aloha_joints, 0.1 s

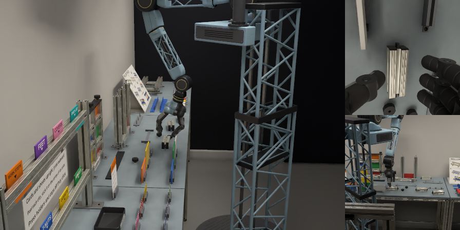R joints -26 86 1 124 -5 -48 -13, 389 202 871, 22 20 -95, 70 65 30, 52, tips 0 -39 176, 30 36 178, 0 37 178, -30 36 178. Torso joints 925. Base. Camera -1246 1717 1621, 70 -66 -28, -69 -73 1
[-0.459, 1.508, 0.026, 2.167, -0.080, -0.832, -0.224, 0.34, 0.000, -0.039, 0.176, 0.030, 0.036, 0.178, 0.000, 0.037, 0.178, -0.030, 0.036, 0.178, 0.925, 0.000, 0.000, 0.000]

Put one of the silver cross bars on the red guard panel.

[-0.454, 1.513, 0.024, 2.157, -0.086, -0.826, -0.224, 0.34, 0.000, -0.039, 0.176, 0.030, 0.037, 0.178, 0.000, 0.037, 0.178, -0.030, 0.036, 0.178, 0.925, 0.000, 0.000, 0.000]
